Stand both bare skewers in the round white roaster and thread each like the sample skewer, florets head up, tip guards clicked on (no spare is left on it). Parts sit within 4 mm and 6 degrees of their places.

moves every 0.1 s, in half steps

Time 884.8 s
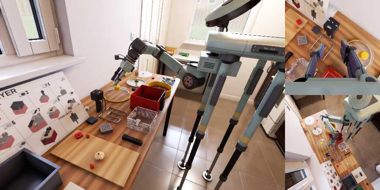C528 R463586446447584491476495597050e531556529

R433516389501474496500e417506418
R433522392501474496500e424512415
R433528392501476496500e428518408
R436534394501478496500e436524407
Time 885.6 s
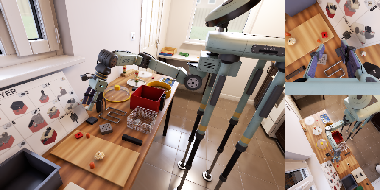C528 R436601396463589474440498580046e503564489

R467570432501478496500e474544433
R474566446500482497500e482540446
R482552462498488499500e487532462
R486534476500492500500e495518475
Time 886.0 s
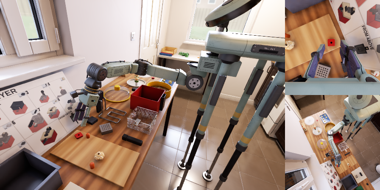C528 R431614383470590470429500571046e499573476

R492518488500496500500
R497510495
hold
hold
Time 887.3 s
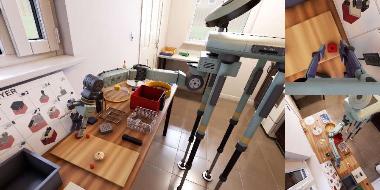C528 R428625379470591469428500569043e498579471

R497520497
R500510500
R500504500
hold
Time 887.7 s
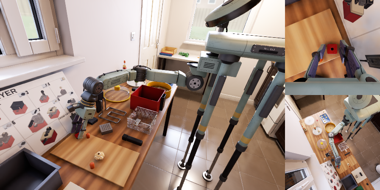C528 R427628379470590469428500569043e498580471

R500500500500500500486
hold
hold
hold
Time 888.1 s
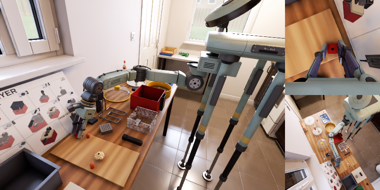C528 R427628379470590469428500569031e498580471

hold
hold
R499488502500502500500
R502472504500506500500
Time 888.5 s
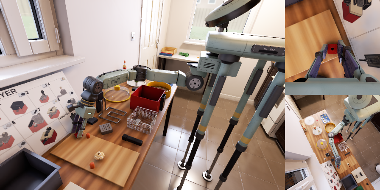C528 R427626379470590470429500570031e498580471

R507446511500508500500e504464511
R511426522500512500500e505454517
R517416537500516500500e509450530
R525416551500516500500e515450548
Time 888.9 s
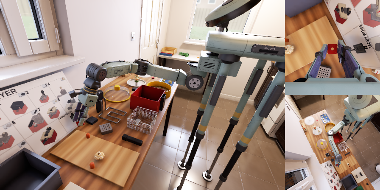C528 R430613384467590472435500576030e499571475

R535422572500518500500e520454565
R542432588501518498500e527464581
R549446602501518498500e535468593
R554460605500516497500e541474595
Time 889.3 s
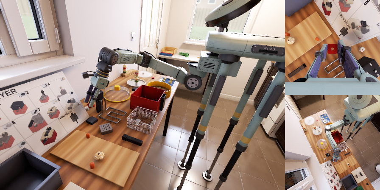C528 R440597405463590478447499585030e505562493

R554468605500516497500e548480596
R554470608501516498500e554482592
R552472607501516498500e558490588
R554474608501516498500e564492586
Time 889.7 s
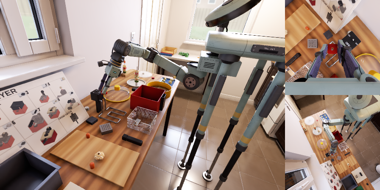C528 R451590429460590482458500591030e516559513

R554476608500516497500e569492579
R554478608500518497500e573496575
R554482611501518498500e579502574
R556484612501518498500e584506571
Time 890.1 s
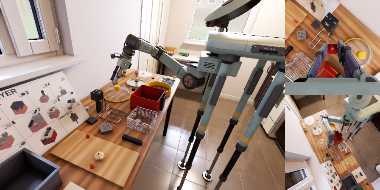C528 R463585453458590487470500595030e533558531

R556486609500518497500e586508562
R554490611500518497500e590512557
R555492614501518498500e592516551
R557496613501518498500e596522547
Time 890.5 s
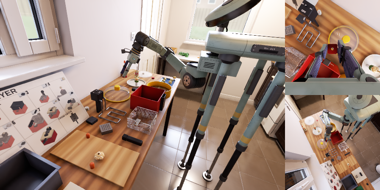C528 R475583477457590493484500599030e552561544

R556498609501518498500e598524541
R555500614501518498500e597526532
R552504614500518500500e597534527
R550508616500518500500e592538520
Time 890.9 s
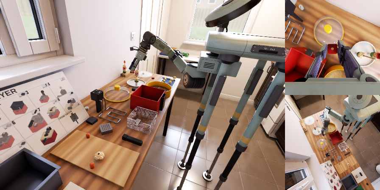C528 R486583502456590499497500600030e574567552

R546508615501516498500e588536515
R541508608501512498500e575530506
R537512604e567534503
R532514600e554536500
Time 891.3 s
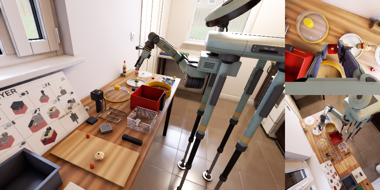C528 R495585526457590502504500600030e591575555

R527514591e545530498
R519512575e531518497
R514508553
R508504532
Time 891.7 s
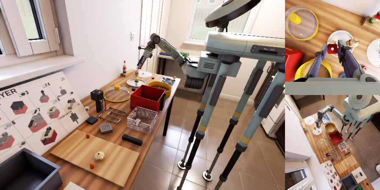C528 R498588540457590502504500600030e599581554

R503502518
R502502510
R501502506
hold
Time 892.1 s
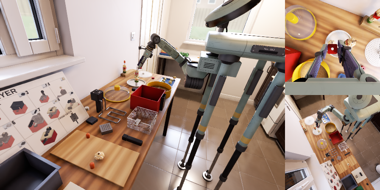C528 R499588543457590502504499600030e600582554

hold
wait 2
R487500500
R476502501
R473510499
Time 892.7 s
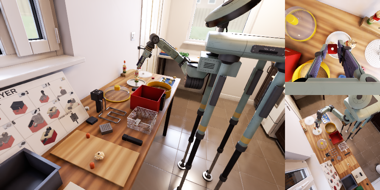C528 R496588543457590502504499600030e597582554

R477516500
R487524500
R497532500e507514501
R500550500
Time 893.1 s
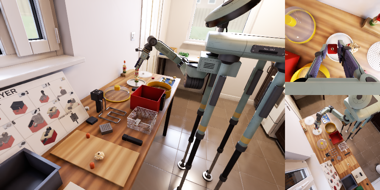C528 R493594543457590502504499600030e596584555

R500562500
R500562500
R500550500
R500534500
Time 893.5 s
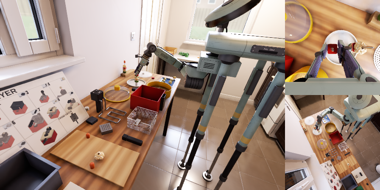C528 R493606543457590502504499600030e598592554

R500520500
R502508501
hold
hold
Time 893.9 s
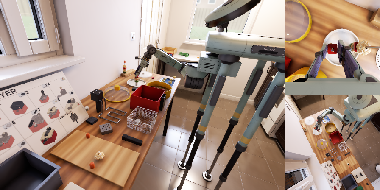C528 R493609543457590502504499600030e599594554

hold
R500500500500500500510
hold
hold
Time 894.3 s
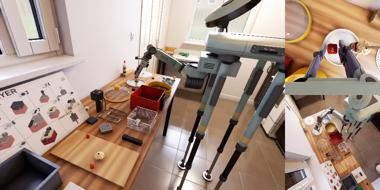C528 R493609543457590502504499600040e599594554

hold
hold
hold
R511496499e514494499
R528492497
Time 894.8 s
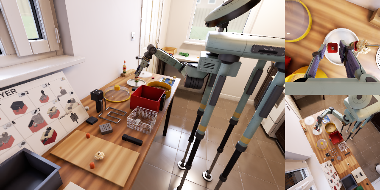C528 R495608543457590503504499600041e600594554

R555486493
R572482484
R570478461497498500500e557500487
R552474436499496502513
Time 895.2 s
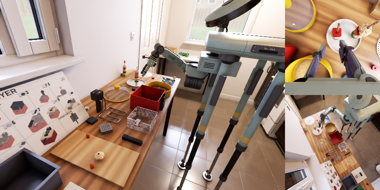C528 R509604537456590502504500600041e611595551

R522474410499492502500
R493476388497490503500
R473480381497488503500e445464517
R466482377499488504500
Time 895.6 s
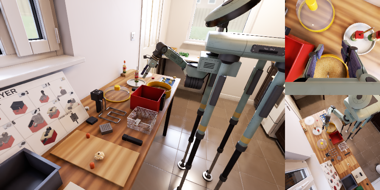C528 R507599513454589498496500600054e606590553

R463482377499490504500
R463486380496490505500e410452509
R463486377496490505500
R463486375498490506500
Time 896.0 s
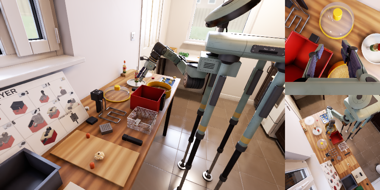C528 R500596486451587494490501599054e586578555

R461490376498488506500e383444482
R462494379496488505500e388444473
R461494376498488506500
R463496375498490506500
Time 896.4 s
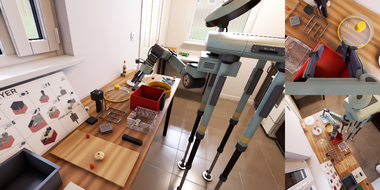C528 R493594463449585490482501598054e560565548

R463498377497490507500e387454439
R463500377497488507500e395458433
R461502376498488506500e397462424
R462504379498488506500e404470415
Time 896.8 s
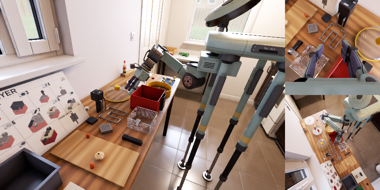C528 R484594432446583484474502596054e536556533

R462508379498488506500e412478411
R463510377497488507500e419484406
R463514380497490507500e428490405
R461516376498490506500e423516399
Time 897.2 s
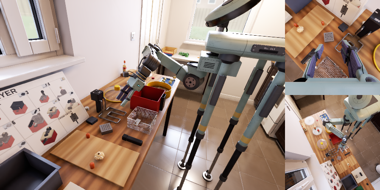C528 R477597406444580479466502594054e518551512

R462520382498490506500e427542400
R465524381498490506500
R466530380498490506500
R466532380498490506500
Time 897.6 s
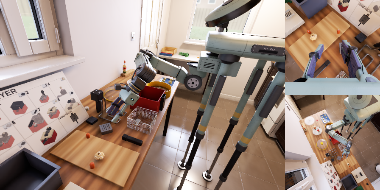C528 R471602383444579474460501592054e505558489

R470538388498490506500
R475540400497490507500e480522417
R481542412497490507500
R485540426498490506500
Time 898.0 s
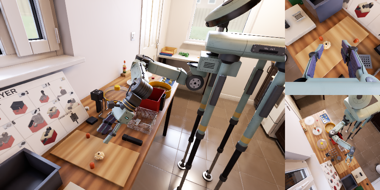C528 R466610360443576469454501589054e500563469

R489532450
R491522470500496503500
R493510484
R496506492
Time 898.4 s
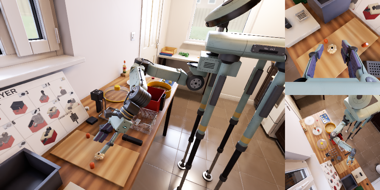C528 R464615352442575467451500587054e500566462

hold
hold
R500502500
hold
hold
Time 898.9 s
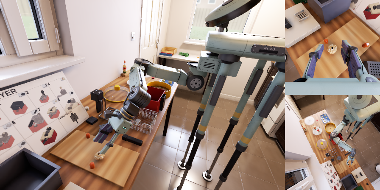C528 R464615352442575467450500587054e499567462

hold
R498508499500500500497
R495518496
R489532494
R488540493
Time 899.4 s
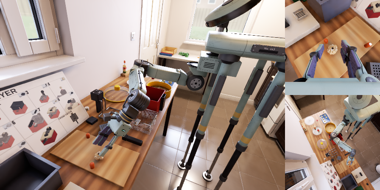C528 R463618351442575467450500587051e499569461

R491540492
R494532495
R496518499
R497510500
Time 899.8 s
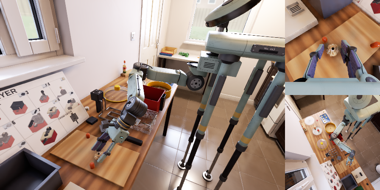C528 R461626350442575467451500587051e499573460

R500506500
Re500496503
hold
R500498500500500500487
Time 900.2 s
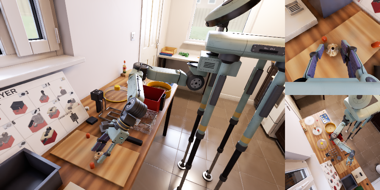C528 R461627350442575467450500587051e499573460

hold
hold
hold
hold
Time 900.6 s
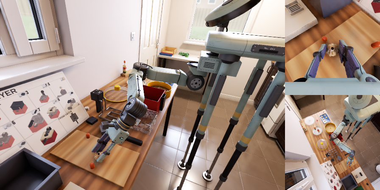C528 R461627350442575467450500587038e499573460

hold
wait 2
R500500500500500500497
hold
hold
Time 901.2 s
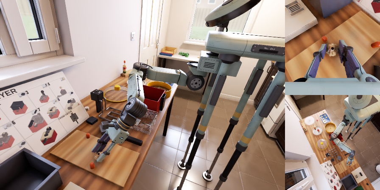C528 R461627350442575467450500587037e499573460

hold
hold
hold
R500488503
R501470506500502500500
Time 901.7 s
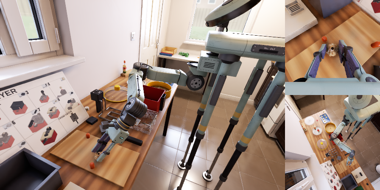C528 R461627350442575467450500587036e499573460

R500444513500506500500
R498426524500510500500
R493412546500512500500e510446532
R488416565500514500500
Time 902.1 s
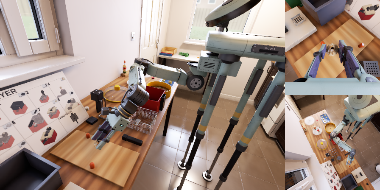C528 R461613354441575470455500589036e500565464

R481428587500516500500
R477446605500514500500
R474462618500514500500
R475472624500516500500e527482594
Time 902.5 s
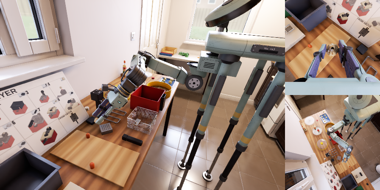C528 R457599374437574476465501594036e503558481

R480478626501516498500e533484596
R489480628501516498500e538488596
R499482628500516500500e546490596
R506484629500516500500
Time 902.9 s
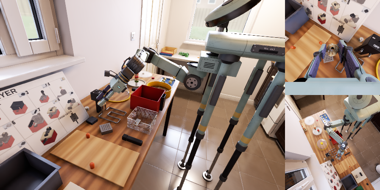C528 R453593405435574484477501597036e511555503

R515486628501516498500
R522488626501516498500
R530488625501516498500e573500588
R535490621501514498500e580500583
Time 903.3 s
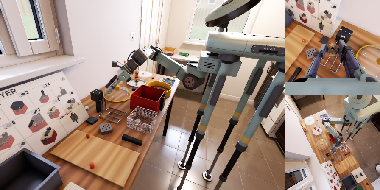C528 R457590429434574491487501599036e525556523

R541490621500514500500
R546492617500514500500
R551496618501514498500
R556496618501514498500e608520564
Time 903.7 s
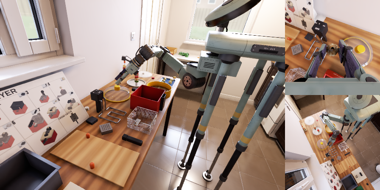C528 R468588458433575499499501600036e545560540

R560496613500512500500e616526558
R563498610500512500500e617536549
R565498614501512498500e622540540
R563498613501512498500e623544530
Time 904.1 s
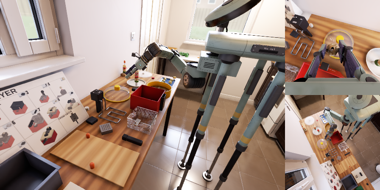C528 R481587483433574505508501600036e571567552

R560498613501512498500e620550520
R557500613501514498500e616548509
R555500617500514500500e612550498
R549498614500512500500e602550492
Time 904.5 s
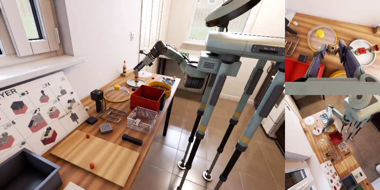C528 R493587508434574511517500599036e597578554

R541498608e583550487
R535500606e572544484
R528500592
R523500583
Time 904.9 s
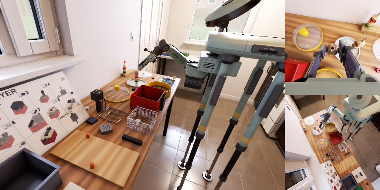C528 R501587530434574512519501598036e613588551

R513500560
R507500536
R504500521
R501500511
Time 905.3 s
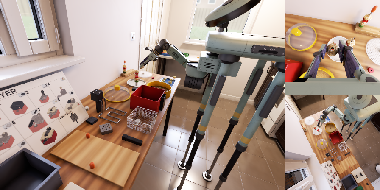C528 R503587540434574513519501598036e616592550

hold
R500500500
R500500500
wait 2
R487500503
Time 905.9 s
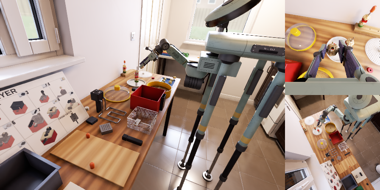C528 R503587541435574513520500598036e616592550

R474502507
R461506510e470488509
R458512510e475490508
R472520506e482500503
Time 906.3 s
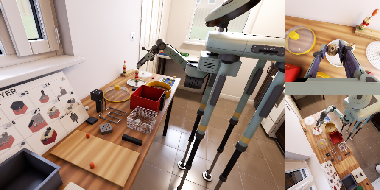C528 R495588542435575513519500598036e610590552

R492528501e501518498
R498540499e507532495
R500552500e513538493
R502558501e513540490
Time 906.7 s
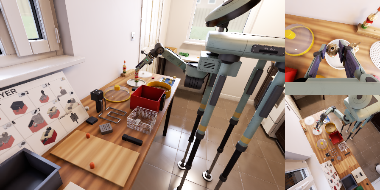C528 R494597542435575513520500598036e611596551

R503552500
R501536498
R500522500
hold
